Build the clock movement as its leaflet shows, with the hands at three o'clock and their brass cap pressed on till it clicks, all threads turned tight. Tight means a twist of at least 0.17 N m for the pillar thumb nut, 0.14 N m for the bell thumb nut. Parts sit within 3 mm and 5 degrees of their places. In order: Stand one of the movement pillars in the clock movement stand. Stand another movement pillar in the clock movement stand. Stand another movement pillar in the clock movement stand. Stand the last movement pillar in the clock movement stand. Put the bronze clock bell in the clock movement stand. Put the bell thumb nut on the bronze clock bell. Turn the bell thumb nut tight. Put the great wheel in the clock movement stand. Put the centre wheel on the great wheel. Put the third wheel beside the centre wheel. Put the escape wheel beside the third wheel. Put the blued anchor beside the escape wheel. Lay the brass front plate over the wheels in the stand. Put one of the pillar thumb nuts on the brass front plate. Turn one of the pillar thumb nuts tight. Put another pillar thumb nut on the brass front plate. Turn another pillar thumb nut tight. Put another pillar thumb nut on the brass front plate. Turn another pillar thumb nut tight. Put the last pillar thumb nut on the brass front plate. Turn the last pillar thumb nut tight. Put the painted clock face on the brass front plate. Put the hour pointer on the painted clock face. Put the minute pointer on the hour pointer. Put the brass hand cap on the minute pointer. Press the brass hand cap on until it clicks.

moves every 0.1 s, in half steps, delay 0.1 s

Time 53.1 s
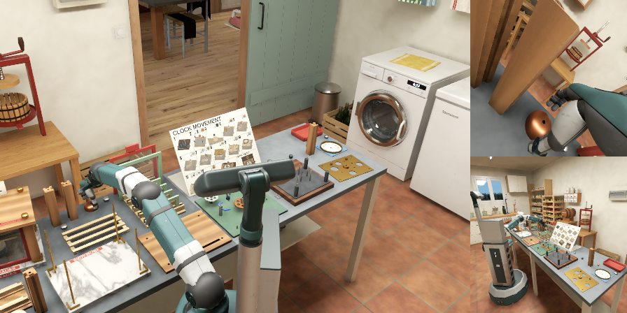C532 R358786617500600500434500576073t515503625i521591625m504591625e437712533

R500510500
hold
Rt500505500i500494500m500495500
hold
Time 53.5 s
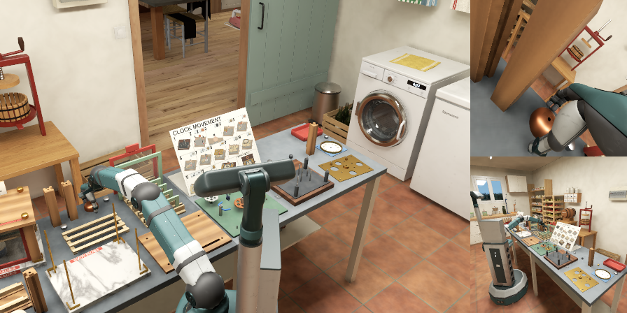C532 R358789617500600500434499575073t515503625i521591625m504591625e436713533

Ri500494500m500495500
Rt500504500i500494500m500495500
Rt500504500i500494500m500495500
Rt500504500i500495500m500495500
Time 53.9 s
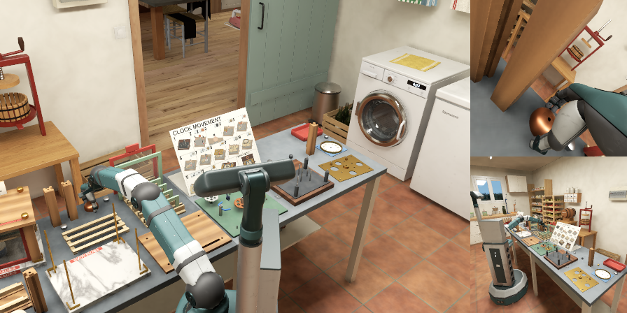C532 R358789617500600500434499575060t515508625i521582625m504584625e436713533

Rt500504500i500495500m500495500
Rt500504500i500500501m500495500
Rt500499500m500495500
Rt500501500i500499500m500499500
Rt500505499i500495499m500499499
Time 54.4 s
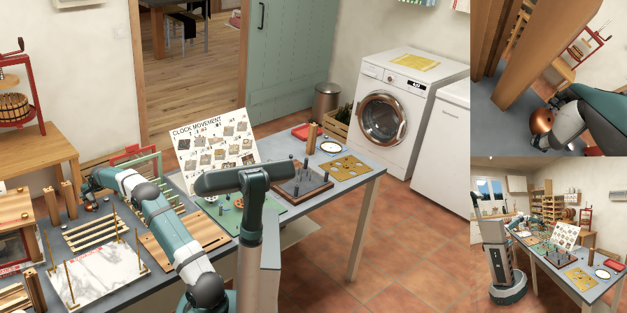C532 R358789617500600500434499575054t515510625i521580626m504579626e436713533

Rt500511499i500493499m500498499
Rt500512499i500493499m500497499
Rt500512499i500492499m500495499
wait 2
R501474498
